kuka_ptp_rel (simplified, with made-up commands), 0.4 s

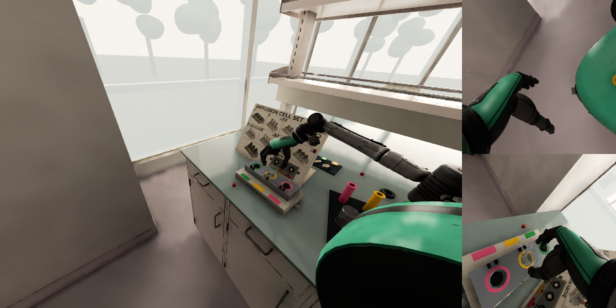R joints -2 81 12 86 112 -69 -52, 454 -486 973, 1 5 -100, 75 66 4, 55, tips 14 11 124, 23 82 125, 6 82 125, -10 41 65, -21 39 59. L joints -24 9 0 59 3 0 -4, 131 312 419, -13 16 -98, -99 7 14, 96, tips 15 12 123, 21 -106 124, 4 -106 125, -13 -107 122, -28 -104 102. Torso joints 270. Base. Head -32 28. Camera 121 -48 1344, 70 -47 -54, -53 -85 5

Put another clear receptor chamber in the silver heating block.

R: PTP_REL {A1 2.56, A2 7.41, A3 -2.62, A4 -0.22, A5 1.49, A6 4.75, A7 11.30}
R: GRIP(55.6)
